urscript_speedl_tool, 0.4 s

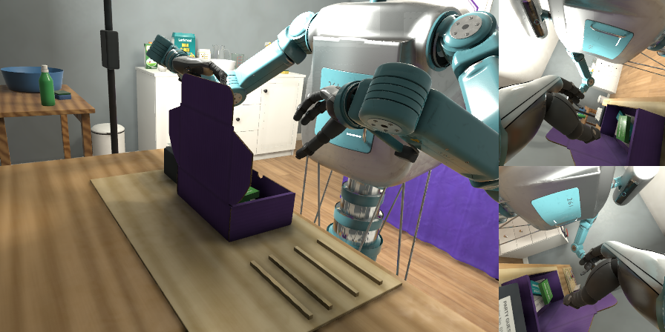R -91 158 919, 26 73 -63, 83 -51 -24, 69, tips 15 4 125, 21 89 126, 5 89 125. L 107 157 622, -48 73 48, -9 50 -86, 70, tips 15 -4 124, 21 -89 125, 4 -89 125. Base. Camera 383, 3 34 94, 100 -8 0

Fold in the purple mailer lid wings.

speedl(in_tool([-0.117, -0.075, 0.020, 0.00, 0.00, 0.00]), a=5) # right
rq_move(69) # right
set_thumb([0.000, 0.000, 0.000]) # right
set_index([0.000, 0.000, 0.000]) # right
set_middle([0.000, 0.000, 0.000]) # right
speedl(in_tool([-0.111, 0.083, 0.016, 0.00, 0.00, 0.00]), a=5) # left
rq_move(71) # left
set_thumb([0.000, 0.000, 0.000]) # left
set_index([0.000, 0.000, 0.000]) # left
set_middle([0.000, 0.000, 0.000]) # left
set_base([-0.001, 0.000, 0.000])
